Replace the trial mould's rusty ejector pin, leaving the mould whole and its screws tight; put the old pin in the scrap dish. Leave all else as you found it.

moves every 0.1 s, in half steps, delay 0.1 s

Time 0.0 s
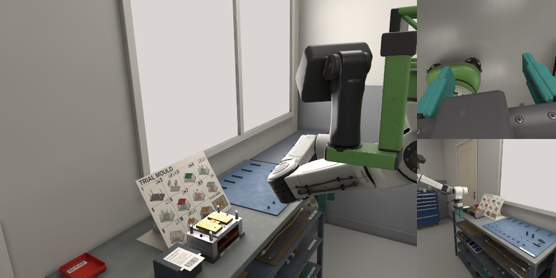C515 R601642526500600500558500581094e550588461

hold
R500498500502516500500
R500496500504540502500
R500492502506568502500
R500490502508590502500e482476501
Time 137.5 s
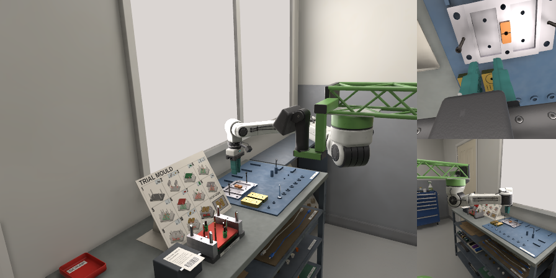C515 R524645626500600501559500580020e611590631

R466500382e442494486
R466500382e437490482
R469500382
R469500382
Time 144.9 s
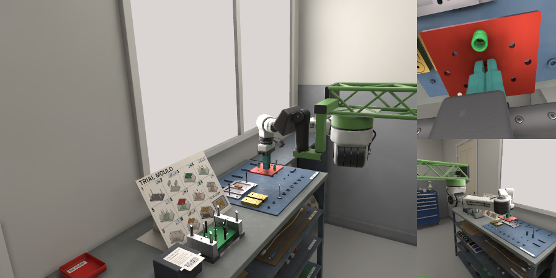C515 R566644635500600500559500581005e650594629

R510594515
R503586506e506550494
R499564499e501534496
R497542497e500524497
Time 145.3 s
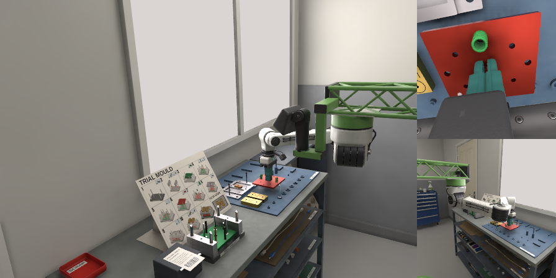C515 R568663639501600500559499581005e653605628

R497526497e499516499
R500520497e499510499
R501510499
hold
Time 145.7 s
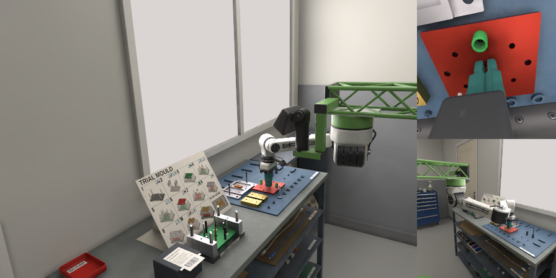C515 R568669638501600501559499581005e653609627

hold
hold
R500498500500500500515
hold
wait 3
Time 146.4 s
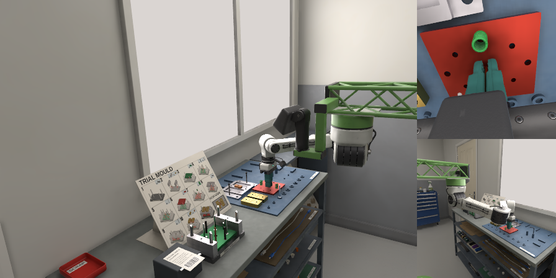C515 R568670638500600501559499581011e653609627

hold
hold
hold
R500468500
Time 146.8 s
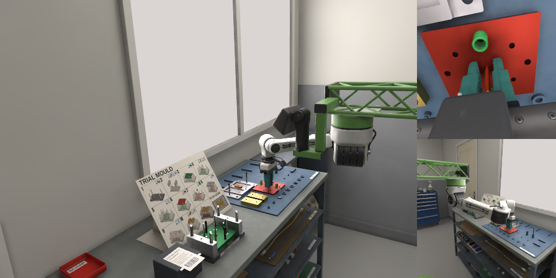C515 R568669638500600501559499581020e653609627

R499434499
R499400499e499442507
R493390487500496500500e496432507
R473412453500482500500
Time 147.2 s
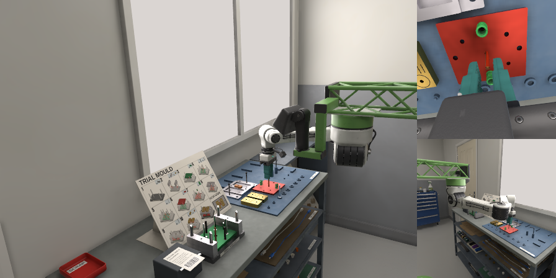C515 R567654638500600501559499581020e653602628

R450448414499468499500
R438480391499460499500e431486517
R436494387500458500500e423492515
R436500387500460500500e413496514
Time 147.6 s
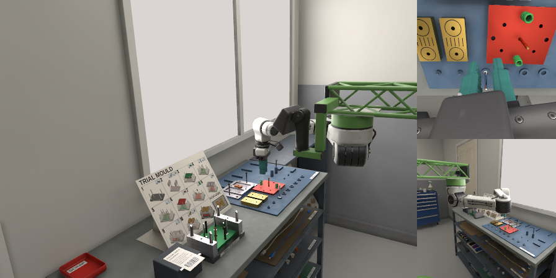C515 R557645620500600501539499592020e644595631

R433500387497460500500e403496507
R433500387497458500500e394494501
R435500386500458500500
R436498387500460500500
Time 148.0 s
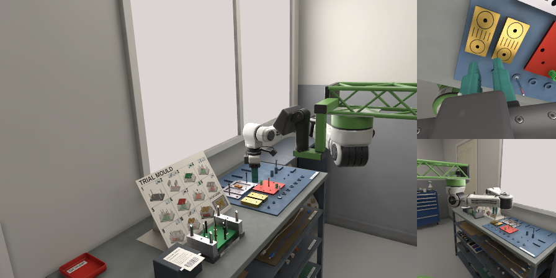C515 R543645596501600501509499600020e624593632

R436500387499460501500
R436500387499460501500
R435500386500460500500e382492462
R433500387500458500500
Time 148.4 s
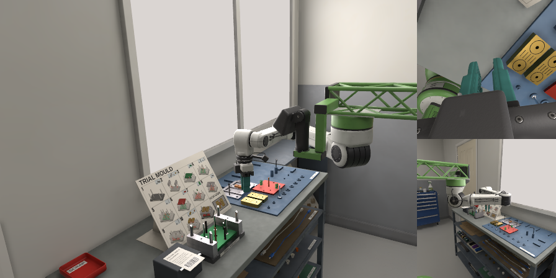C515 R530645572500600501480499598020e599593628

R435498389499458501500
R436498387497460500500
R436500387500460500500e393498426
R435500386500458500500e400494416
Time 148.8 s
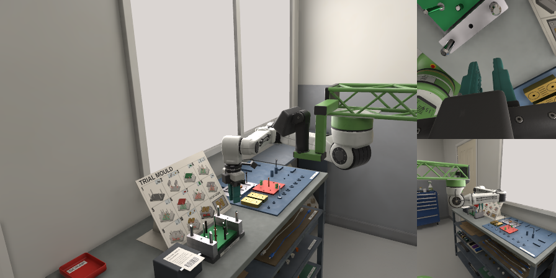C515 R516645548501600500452500588020e574593616

R436500387499458501500e409496413
R438504389499458501500e417502407
R438502394499458501500e425498404
R451516418500468500500
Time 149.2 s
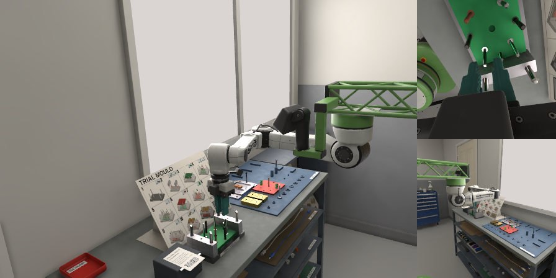C515 R502645524501600500427500568020e553592597

R466518446500482503500
R484516474
hold
hold
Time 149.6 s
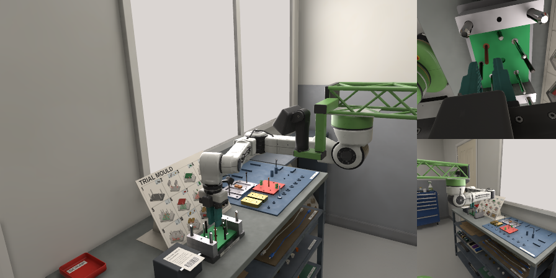C515 R496648514500600501419500559020e545594585

hold
R500512500
R500526500
R501528501
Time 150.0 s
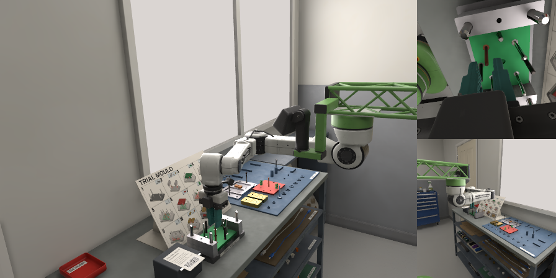C515 R496650514500600500420500559020e545594585

R501522501
R500512500
hold
hold
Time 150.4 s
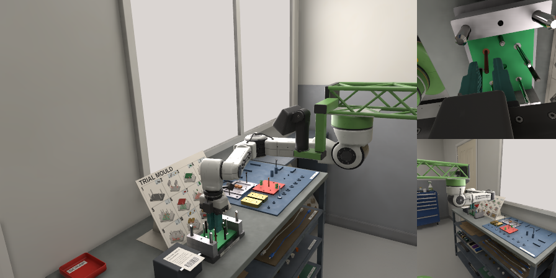C515 R496654514500600500420500559020e545598585

hold
R500500500500500500480
hold
hold
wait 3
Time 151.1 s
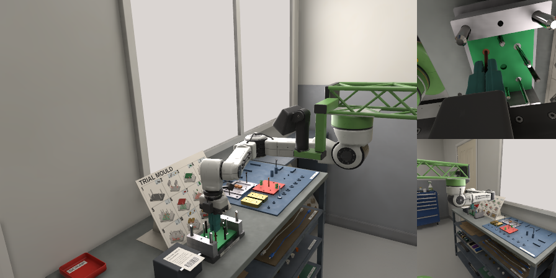C515 R496654514500600500420500559005e545598585

hold
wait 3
R500484500
R500464500
R500438500
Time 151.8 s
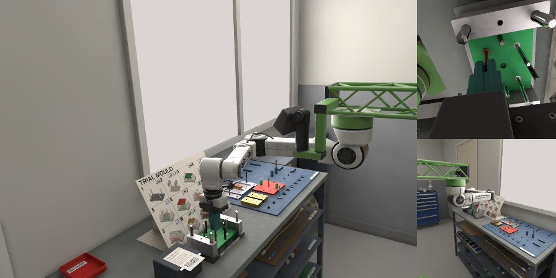C515 R496652514500600500420500559004e545597585

R501418501e500446497
R503402511e507440507
R506398525499494499500e512440511
R510420545499464499500e521460528
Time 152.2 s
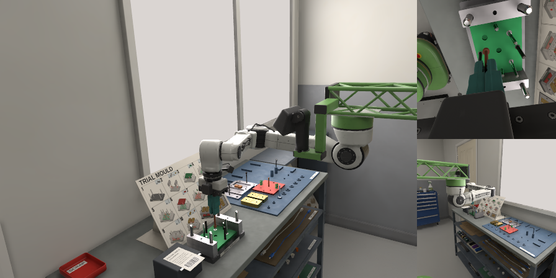C515 R497634516499600500419499559004e546588585

R513450562501430499500e534460543
R516464576501416499500e541464550
R516468582500418500500e544478553
R515474572500434500500e542476546
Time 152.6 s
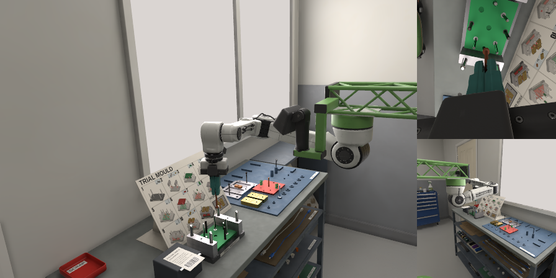C515 R499623529500600500401500515004e552579594

R513482551501452499500e533474532
R506490525501474499500e517482514
hold
hold
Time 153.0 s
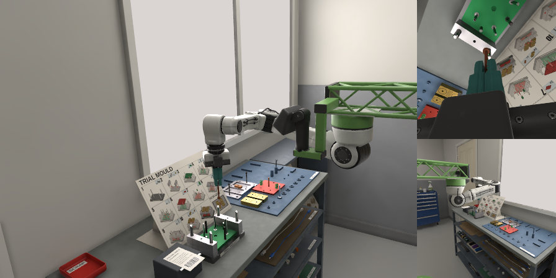C515 R501620539501600500401501485004e559575601

hold
B500502500
B501507500
B502514500
B502521500
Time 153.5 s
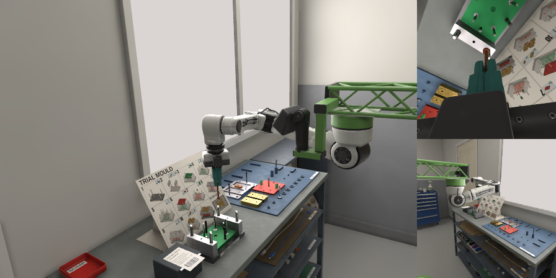C515 R500620538501600500401501485004e558574600

B503528500
B504534500
B504541500
B505547500
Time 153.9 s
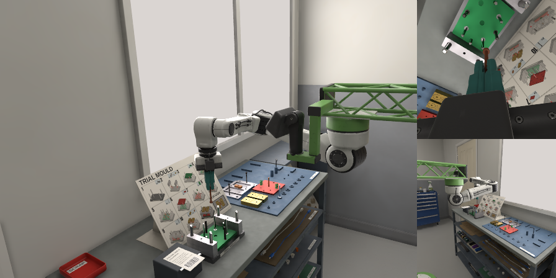C515 R492620529501600500401501485004e550574591

B506552500
B506556500
B506559500
B507562500
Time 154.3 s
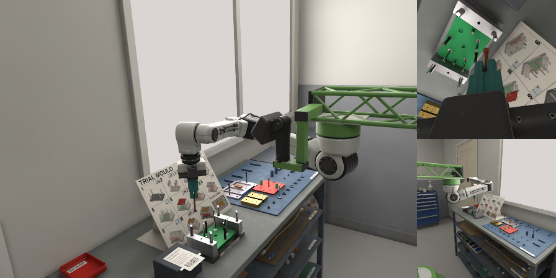C515 R477620512501600500401501485004e535574574

B507565500
B507566500
B507565499
B507564499
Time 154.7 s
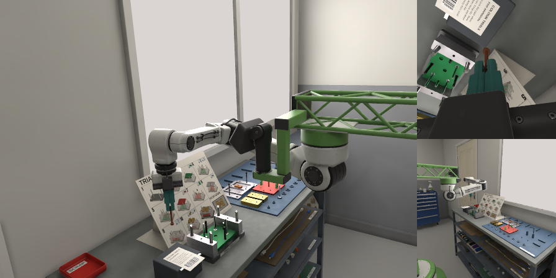C515 R458620492501600500401501485004e516574554

B507563500
B506561500
B506558500
B506553500
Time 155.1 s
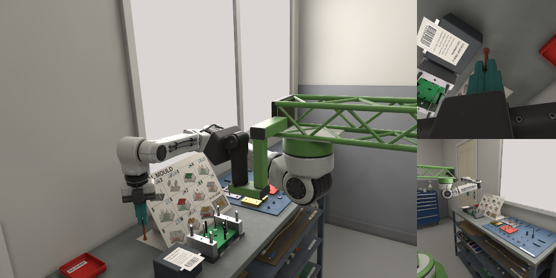C515 R439620472501600500401501486004e497574534

B505548500
B505543500
B504537500
B503530500
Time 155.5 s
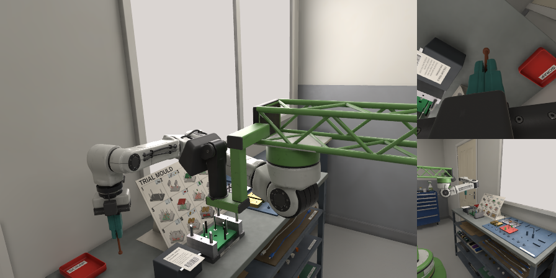C515 R425620456501600500401501486004e483574518

B502523500
B502517500
B501509500
hold
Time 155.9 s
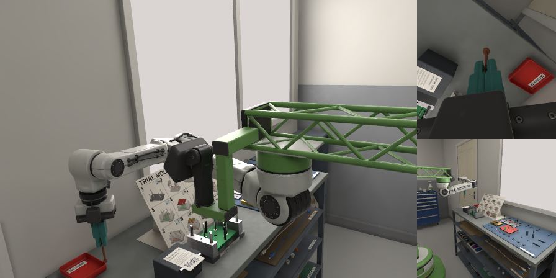C515 R417620448501600500401501486004e475574510

hold
hold
R491506524507482504500
R477514550516462507500
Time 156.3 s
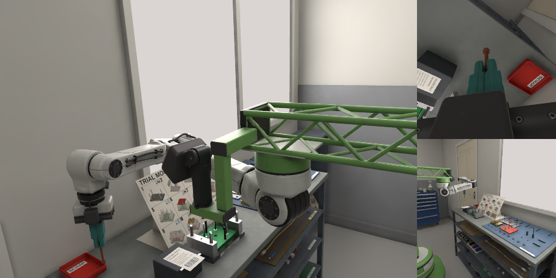C515 R417620448501600500401501486004e475574509

R464522573523442511500
R453526585529432513500e516514521
R442532591529436516500e519514524
R432534593527448518500e516518521
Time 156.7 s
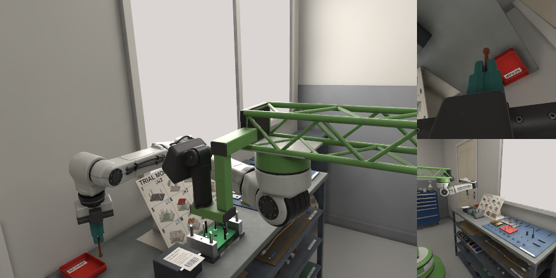C515 R410625461491599513413499450004e477577513

R423536590522464518500e510526515
R418538584516476518500e505530510
R413540580516482518500e496530502
R412542576516484518500e491534497
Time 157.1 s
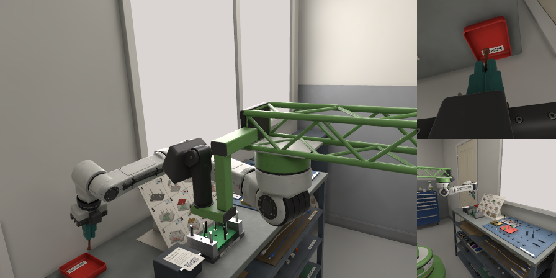C515 R394632480475594524431500427004e479582516

R420556565513484518500e490542496
R436570553510486515500e494544497
R461568532e496544499
R482554513502498504500e494538497
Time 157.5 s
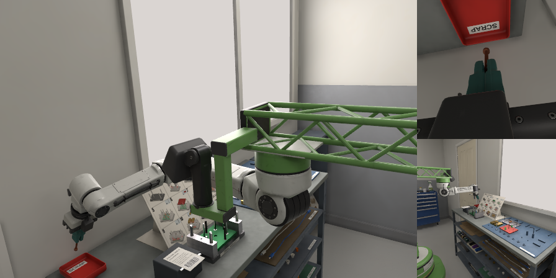C515 R378644494462588529440501420004e478590515

R494530503e496520499
Re499506501
R501500499
hold
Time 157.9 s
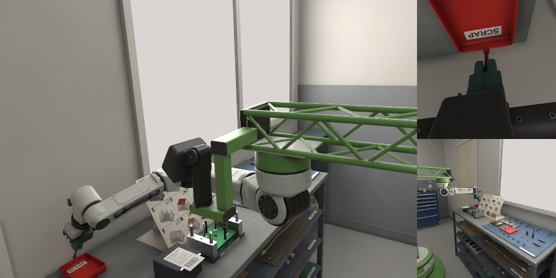C515 R376652496460587530441500419004e477595515

hold
hold
R503518500500500500507
R506536500
